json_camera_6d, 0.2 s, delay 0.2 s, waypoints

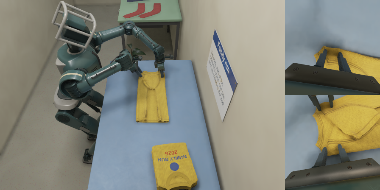R -14 -160 1687, 53 60 60, -1 72 -70, 35. L 148 -157 1681, 17 69 70, -1 71 -70, 35. Base. Camera 1906, -3 -69 -72
{"right": {"position": [-0.014, -0.160, 1.687], "rotation": [0.847, -0.364, -0.388, -0.013, 0.716, -0.698], "gripper": 0.035}, "left": {"position": [0.148, -0.157, 1.681], "rotation": [0.985, -0.110, -0.132, -0.014, 0.715, -0.699], "gripper": 0.035}, "base": [0.000, 0.000, 0.000]}

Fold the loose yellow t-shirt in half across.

{"right": {"position": [-0.012, -0.154, 1.687], "rotation": [0.853, -0.355, -0.383, -0.014, 0.717, -0.697], "gripper": 0.024}, "left": {"position": [0.149, -0.152, 1.682], "rotation": [0.985, -0.109, -0.132, -0.014, 0.718, -0.696], "gripper": 0.024}, "base": [0.000, 0.000, 0.000]}
